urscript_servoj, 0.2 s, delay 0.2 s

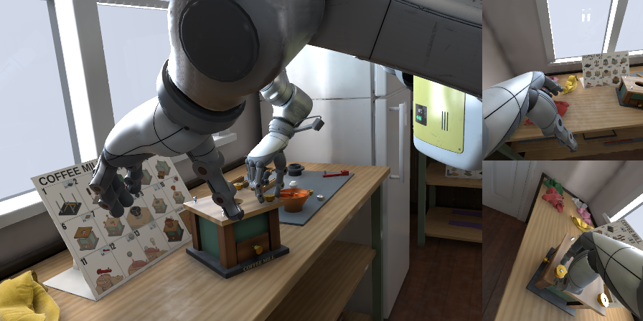R joints 107 61 -120 135 -143 39 -91, 456 -140 156, 0 -1 -100, 81 58 -1, 19, tips 15 26 134, 16 76 135, 7 47 80, -11 43 71. L joints 23 80 0 105 110 -67 12, 582 419 342, -9 -50 -86, -94 33 -10, 104, tips 9 10 133, 25 -112 135, 6 -113 135, -11 -113 131. Torso joints 751. Base. Camera 514 845 473, 0 -97 -23, -100 2 -8
servoj([1.8682, 1.0605, -2.0859, 2.3561, -2.4942, 0.6882, -1.5920]) # right
rq_move(209) # right
set_thumb([0.015, 0.026, 0.134]) # right
set_index([0.016, 0.076, 0.135]) # right
set_middle([0.007, 0.047, 0.080]) # right
set_ring([-0.011, 0.043, 0.071]) # right
servoj([0.3944, 1.3906, 0.0011, 1.8291, 1.9257, -1.1723, 0.2152]) # left
rq_move(0) # left
set_thumb([0.009, 0.010, 0.133]) # left
set_index([0.025, -0.112, 0.135]) # left
set_middle([0.006, -0.113, 0.135]) # left
set_ring([-0.011, -0.113, 0.131]) # left
set_torso([0.751])
set_base([0.000, 0.000, 0.0000])

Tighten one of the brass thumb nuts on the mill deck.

servoj([1.8681, 1.0739, -2.0916, 2.3478, -2.4930, 0.6482, -1.6220]) # right
set_thumb([0.015, 0.026, 0.135]) # right
set_index([0.016, 0.075, 0.135]) # right
set_base([0.000, 0.000, -0.0001])
